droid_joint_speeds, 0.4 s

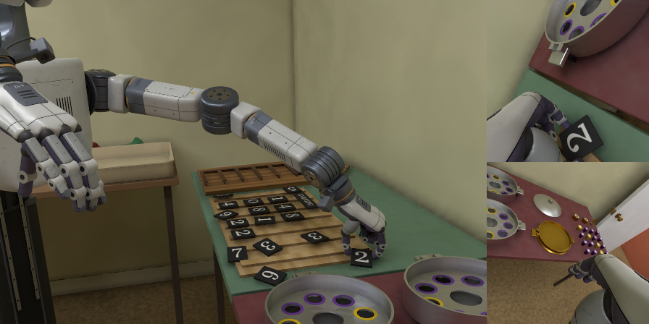R joints 63 66 -31 114 -111 96 -146, 516 -353 323, 0 0 -100, 100 0 0, 96, tips 15 -12 123, 21 106 124, 4 106 125, -13 107 122, -28 104 102. L joints 82 13 -112 35 73 -52 44, 769 233 19, -13 19 -97, -98 -19 10, 27, tips 14 -16 124, 15 -73 125, 6 -44 68, -9 -40 60, -21 -39 54. Torso joints 683. Base. Camera 959 -744 488, -43 87 -25, 90 43 -5

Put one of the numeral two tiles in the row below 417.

[0.00, 0.00, 0.00, 0.01, 0.00, 0.01, 0.00, 0.00, 0.000, 0.000, 0.000, 0.000, 0.000, 0.000, 0.000, 0.000, 0.000, 0.000, 0.000, 0.000, 0.000, 0.000, 0.000, 0.30, 0.59, -0.06, 1.10, -0.24, -0.02, 0.32, 0.87, 0.001, 0.002, 0.002, 0.000, 0.000, 0.000, 0.000, -0.003, -0.006, -0.001, -0.001, -0.004, -0.001, -0.002, -0.002, 0.000, 0.000, 0.000, 0.000]
